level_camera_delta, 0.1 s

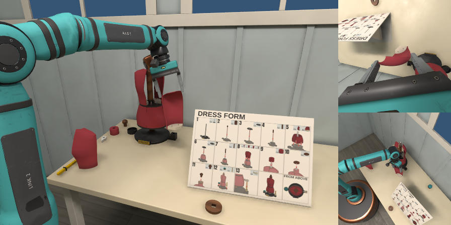R 2 265 896, 25 96 -12, -96 26 6, 86. Base. Camera 582, -1 37 93, 100 2 0

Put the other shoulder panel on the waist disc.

R518452562503498498490 B500500500
